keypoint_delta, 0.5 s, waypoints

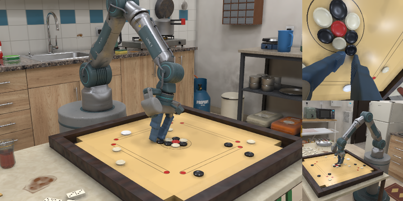R 4 432 1088, -25 96 -8, -72 -24 -65, 21. Base. Camera 1214, 0 26 97, 100 2 0

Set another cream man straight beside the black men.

R500484504501501498500500499 B500499500
